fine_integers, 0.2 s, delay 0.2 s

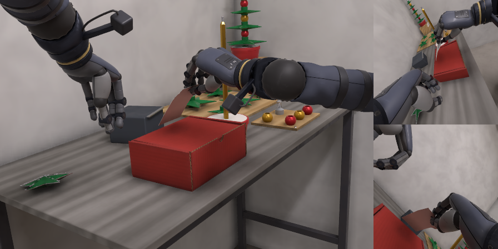R 573 -42 980, 80 -21 -56, 60 18 78, 0, tips 15 40 124, 21 52 125, 4 50 125, -13 46 121, -27 49 109. L 576 168 953, -6 -4 -100, -48 88 0, 14, tips 15 -33 124, 21 -61 125, 4 -61 125, -12 -62 121, -28 -64 110. Base. Camera -12 593 1148, 66 -69 -28, -73 -68 -6
57336,-4189,97967,15128,16308,5569,0,1518,3994,12415,2098,5179,12504,437,5047,12527,-1250,4562,12124,-2730,4882,10948,57571,16782,95346,7645,-29784,320,1356,1491,-3266,12418,2107,-6120,12547,433,-6124,12503,-1214,-6210,12112,-2751,-6415,10963,0,0,0

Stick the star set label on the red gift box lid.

56028,-4156,94623,14712,16540,5394,0,1517,4747,12184,2026,4591,12281,437,4642,12288,-1248,4548,12121,-2722,4877,10948,58518,11376,94835,7641,-29783,314,1359,1494,-3247,12421,2105,-6159,12552,435,-6130,12500,-1212,-6216,12110,-2744,-6422,10962,10,0,4
